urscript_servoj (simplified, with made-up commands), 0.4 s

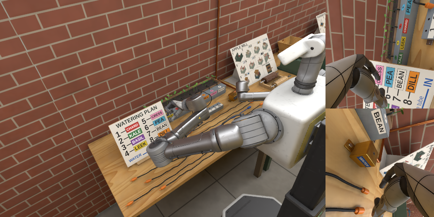R joints 25 46 -44 99 -2 -103 50, 584 -460 52, -26 -61 -74, 91 -41 1, 15, tips 16 29 122, 18 73 123, 7 47 80, -11 44 71. L joints 46 50 -63 128 2 -107 37, 604 264 217, 26 69 -68, -96 28 -7, 12, tips 16 -31 122, 18 -71 124, 7 -47 80, -11 -43 72. Torso joints 763. Base. Camera -228 740 1003, 70 -38 -60, -55 -83 -12
right: servoj([0.4341, 0.7958, -0.7689, 1.7343, -0.0329, -1.7899, 0.8644])
right: rq_move(218)
right: set_thumb([0.016, 0.029, 0.122])
right: set_index([0.018, 0.073, 0.123])
right: set_middle([0.007, 0.047, 0.080])
right: set_ring([-0.011, 0.044, 0.071])
left: servoj([0.7972, 0.8668, -1.0934, 2.2335, 0.0415, -1.8684, 0.6545])
left: rq_move(226)
left: set_thumb([0.016, -0.031, 0.122])
left: set_index([0.018, -0.071, 0.124])
left: set_middle([0.007, -0.047, 0.080])
left: set_ring([-0.011, -0.043, 0.072])
set_torso([0.763])
set_base([0.000, 0.000, 0.0000])

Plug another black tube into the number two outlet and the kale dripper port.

right: servoj([0.4045, 0.7644, -0.7932, 1.6605, -0.0837, -1.7098, 0.9207])
right: set_thumb([0.017, 0.028, 0.122])
left: servoj([0.7956, 0.8686, -1.0929, 2.2365, 0.0409, -1.8693, 0.6546])
left: set_thumb([0.016, -0.031, 0.121])
left: set_index([0.018, -0.071, 0.123])
left: set_ring([-0.011, -0.044, 0.073])
set_base([0.000, 0.000, -0.0001])
